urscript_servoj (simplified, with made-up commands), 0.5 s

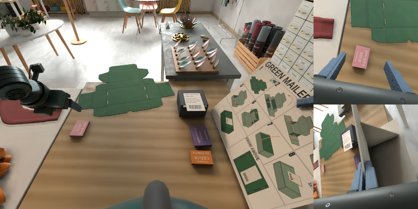R joints 57 104 -57 116 119 -47 13, 418 -396 247, 55 42 -72, 1 -87 -50, 3. L joints 100 71 -110 115 65 -58 51, 501 320 147, 50 -2 -86, -3 -100 0, 81. Torso joints 415. Base. Head 0 43. Camera 113 -1 528, 73 0 -68, 0 -100 0
right: servoj([0.9874, 1.8201, -1.0018, 2.0208, 2.0812, -0.8238, 0.2237])
right: rq_move(248)
left: servoj([1.7457, 1.2315, -1.9190, 2.0100, 1.1368, -1.0099, 0.8944])
left: rq_move(67)
set_torso([0.415])
set_base([0.000, 0.000, 0.0000])
set_head([-0.0004, 0.7521])

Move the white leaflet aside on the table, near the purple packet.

right: servoj([0.9764, 1.8200, -1.0252, 2.0259, 2.0749, -0.7906, 0.2156])
right: rq_move(162)
left: servoj([1.5447, 1.1892, -1.9646, 1.9251, 0.9402, -0.8295, 0.9875])
